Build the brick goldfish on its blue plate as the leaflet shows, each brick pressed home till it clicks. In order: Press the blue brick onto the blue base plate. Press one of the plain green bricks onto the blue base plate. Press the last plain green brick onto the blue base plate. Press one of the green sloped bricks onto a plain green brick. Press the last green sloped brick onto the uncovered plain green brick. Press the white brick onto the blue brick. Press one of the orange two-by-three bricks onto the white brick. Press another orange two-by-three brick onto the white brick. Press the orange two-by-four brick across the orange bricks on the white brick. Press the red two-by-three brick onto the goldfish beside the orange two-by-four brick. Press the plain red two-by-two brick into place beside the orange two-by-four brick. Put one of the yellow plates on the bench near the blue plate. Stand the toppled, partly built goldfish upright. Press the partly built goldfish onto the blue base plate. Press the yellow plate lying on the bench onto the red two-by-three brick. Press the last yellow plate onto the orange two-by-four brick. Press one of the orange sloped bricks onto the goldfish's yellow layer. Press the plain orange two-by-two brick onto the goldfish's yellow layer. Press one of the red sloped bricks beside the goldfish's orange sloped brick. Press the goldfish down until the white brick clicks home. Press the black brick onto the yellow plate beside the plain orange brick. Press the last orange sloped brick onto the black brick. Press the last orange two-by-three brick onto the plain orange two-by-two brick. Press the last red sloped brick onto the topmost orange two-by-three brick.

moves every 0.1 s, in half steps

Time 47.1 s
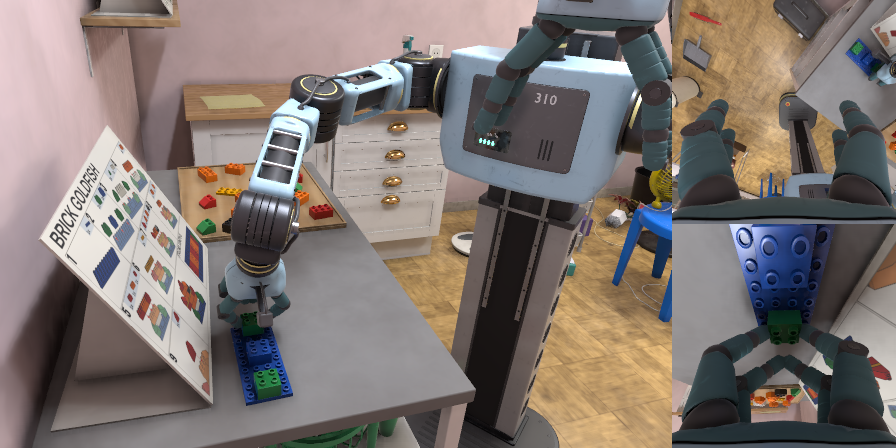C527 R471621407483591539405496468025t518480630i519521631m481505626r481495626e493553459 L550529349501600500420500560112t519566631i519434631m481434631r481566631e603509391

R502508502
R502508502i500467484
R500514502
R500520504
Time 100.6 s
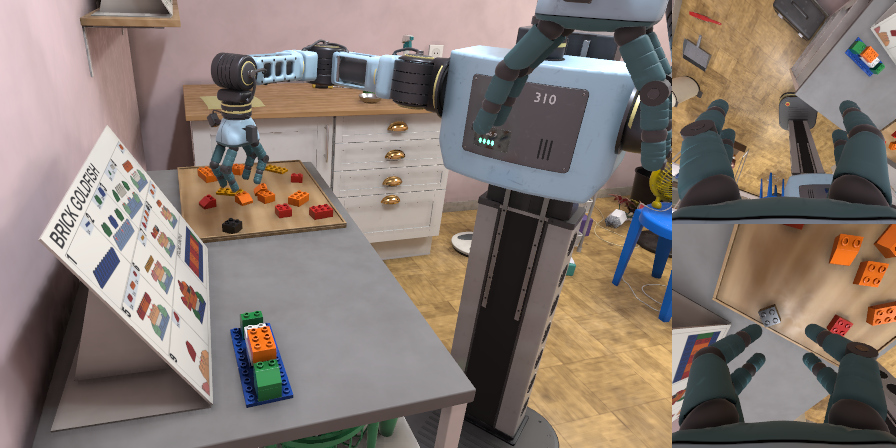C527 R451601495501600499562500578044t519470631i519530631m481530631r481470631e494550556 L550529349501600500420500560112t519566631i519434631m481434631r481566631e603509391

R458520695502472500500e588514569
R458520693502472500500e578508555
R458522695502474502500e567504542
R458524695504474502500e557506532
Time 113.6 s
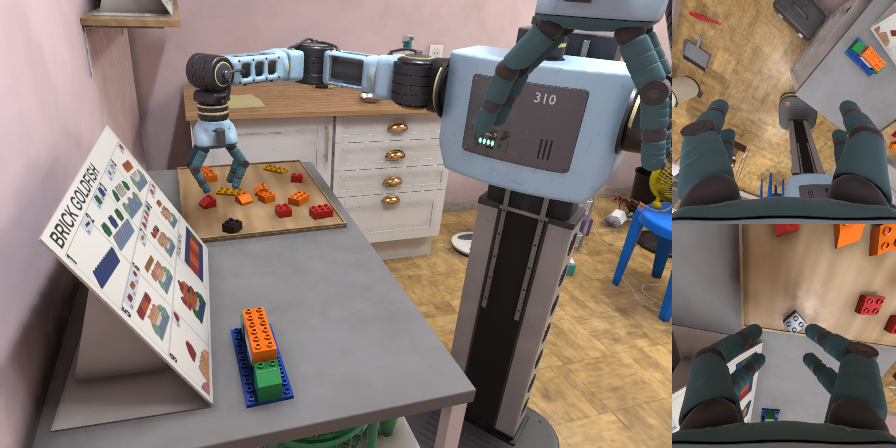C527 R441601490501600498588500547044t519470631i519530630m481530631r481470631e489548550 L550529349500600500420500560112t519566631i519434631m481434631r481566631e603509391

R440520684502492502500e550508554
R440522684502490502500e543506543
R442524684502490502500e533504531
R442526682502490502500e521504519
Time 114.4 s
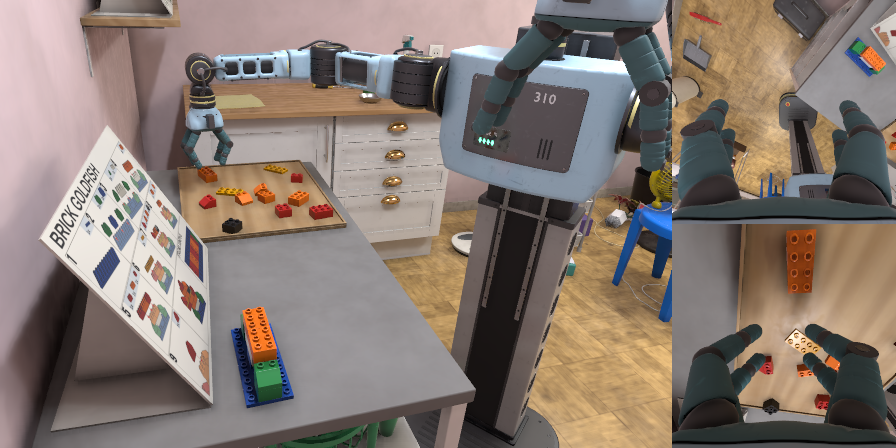C527 R421609545502600498583500555044t519470631i519530630m481530631r481470631e497550558 L549529349501600500420500560112t519566631i519434631m481434631r481566631e603509391

R464532617504494504500
R473528583
R486518550
R493508526
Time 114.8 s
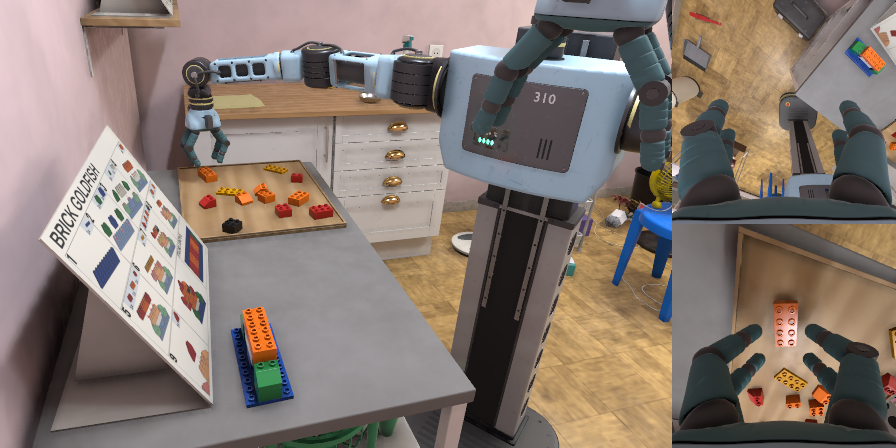C527 R416614560501600499582500557044t519470631i519530630m481530631r481470631e492550554 L549529349501600500420500560112t519566631i519434631m481434631r481566631e603509391

hold
hold
hold
hold
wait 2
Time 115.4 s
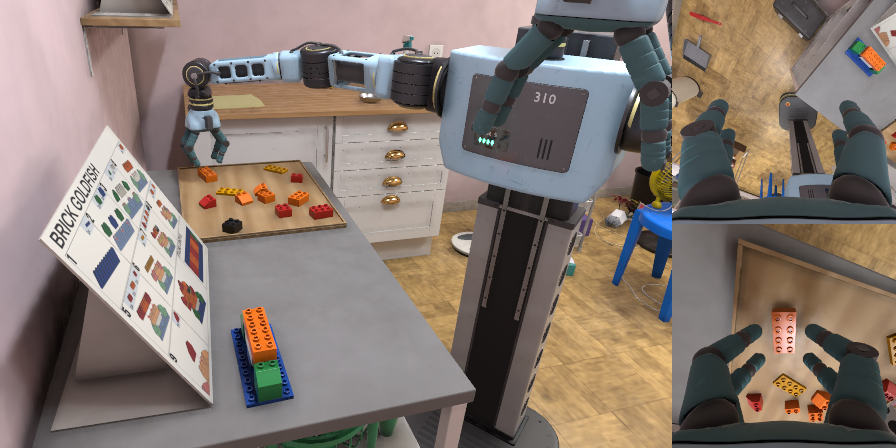C527 R416614561500600500582500557044t519470631i519530630m481530631r481470631e492550554 L549529349501600500420500560112t519566631i519434631m481434631r481566631e603509391

R504498498
hold
hold
hold
R504514500
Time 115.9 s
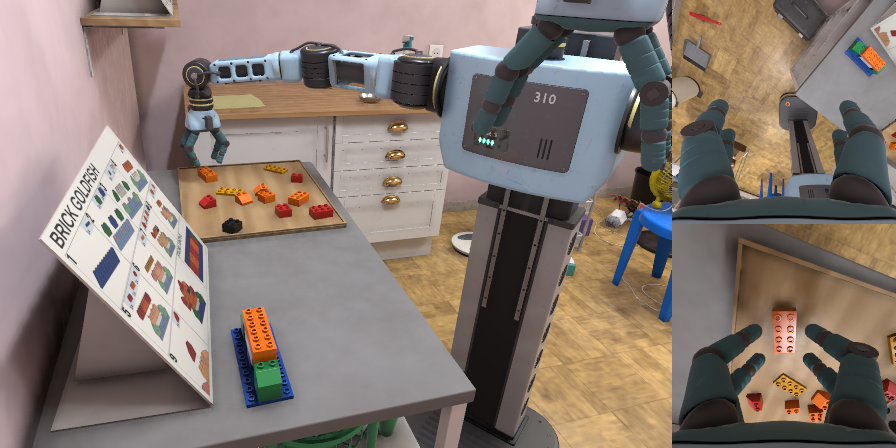C527 R416614561500600500582500557044t519470631i519530630m481530631r481470631e492550554 L549529349501600500420500560112t519566631i519434631m481434631r481566631e603509391

R506530498t500505499i500493499m500493499r500507499
R506542498t500502500i500498500m500498500r500502500
R504544498t500506499i500491499m500491499r500509499
R504534500t500499501i500502501m500501501r500499501
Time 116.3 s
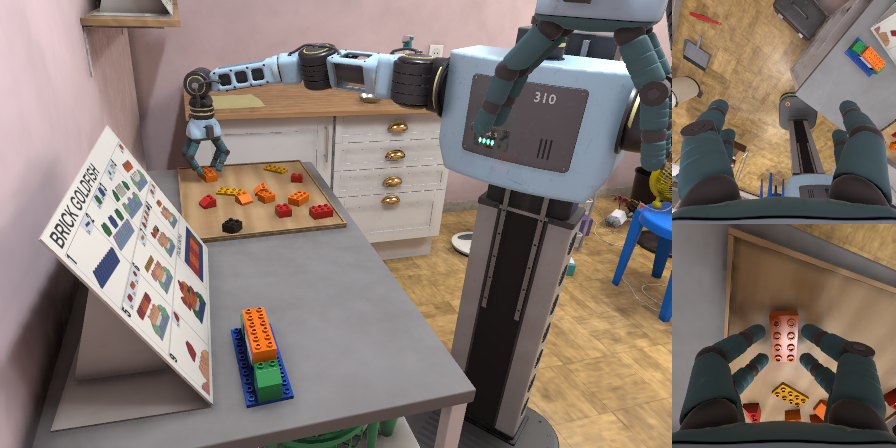C527 R416621561500600500582500557034t519474630i519524630m481525630r481475630e491550553 L549529349501600500420500560112t519566631i519434631m481434631r481566631e603509391

R504522500
Ri500504501
R504504500500500500500t500499500
R502500500
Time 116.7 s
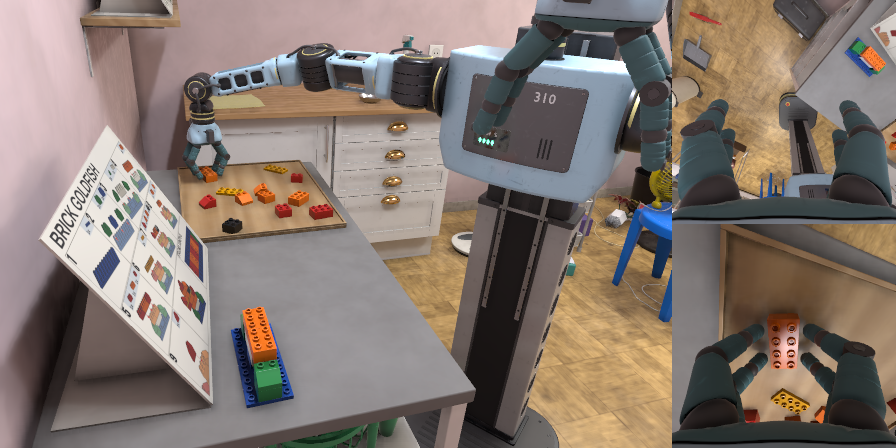C527 R416623561500600500582500557040t519472631i519528631m481527631r481473631e491551553 L549529349501600500420500560112t519566631i519434631m481434631r481566631e603509391

hold
hold
hold
Rt500506500i500494500m500494500r500506500
Rt500512500i500488500m500488500r500512500
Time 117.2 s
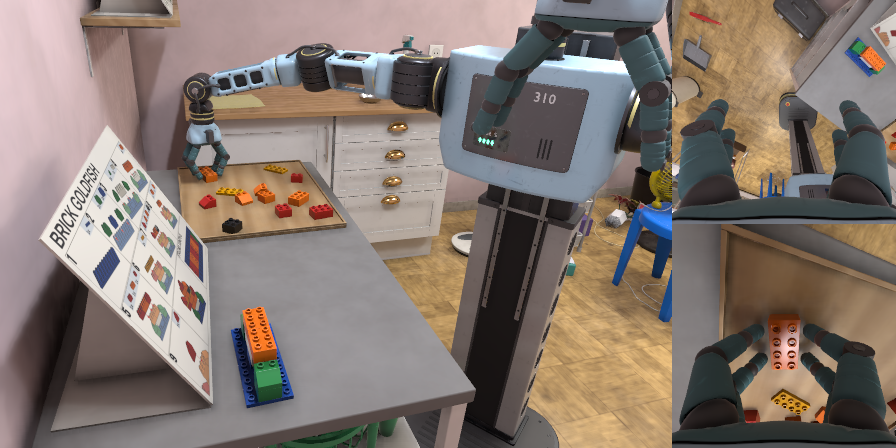C527 R416623561500600500582500557038t519473631i519527631m481527631r481473631e491551552 L549529349501600500420500560112t519566631i519434631m481434631r481566631e603509391

Rt500505500i500496500m500497500r500503500
Rt500506498i500490497m500490497r500510497
Rt500513494i500479491m500479491r500521491
Rt500520491i500468485m500468485r500532485
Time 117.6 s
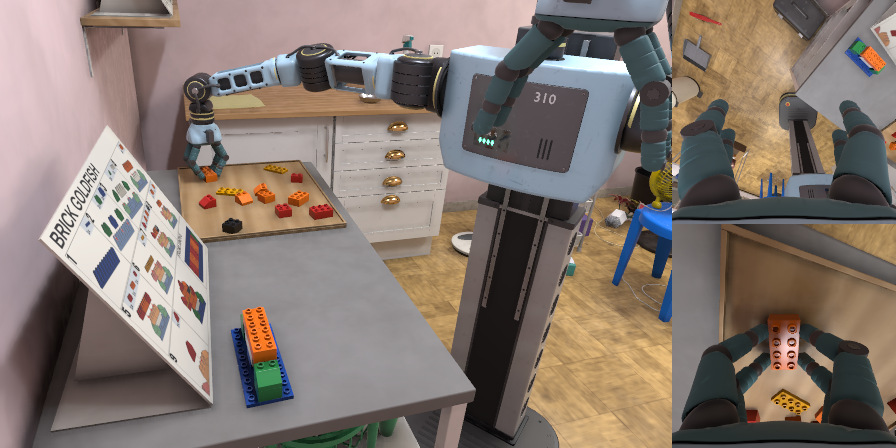C527 R416623561500600500582500557026t519479631i519521631m481521631r481479631e491551552 L549529349501600500420500560112t519566631i519434631m481434631r481566631e603509391

Rm500469485r500531485
hold
hold
R506470496
R508444488
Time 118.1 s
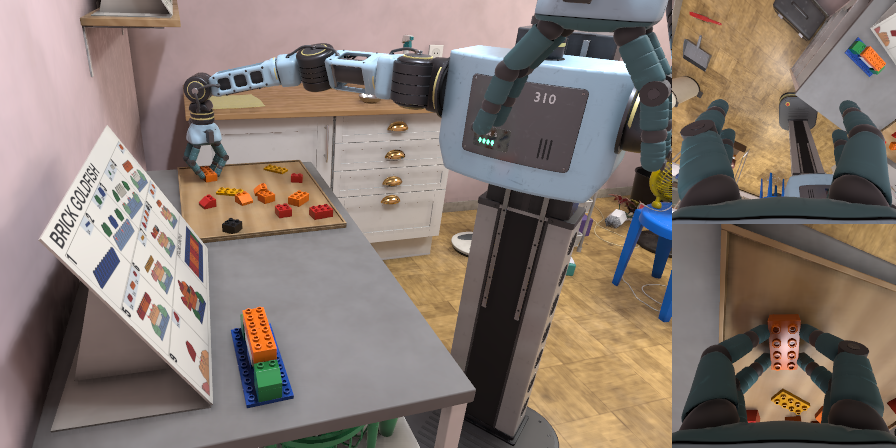C527 R416622561500600500582500557025t519480630i519521631m481521631r481480631e491551553 L549529349501600500420500560112t519566631i519434631m481434631r481566631e603509391

R521414459
R536398425e537494537
R554398388e543494541
R564410362e535500531
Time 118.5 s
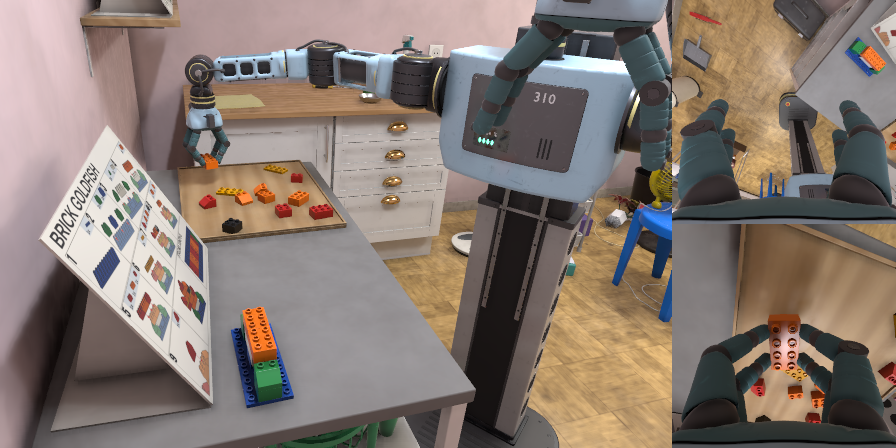C527 R420609552500600500582500557025t519480630i519521631m481521631r481480631e497549558 L550529349501600500420501560112t519566631i519434631m481434631r481566631e603509391

R573428344e521500519
R575444334e508500506
R577456330e492498494
R580464326e479498483
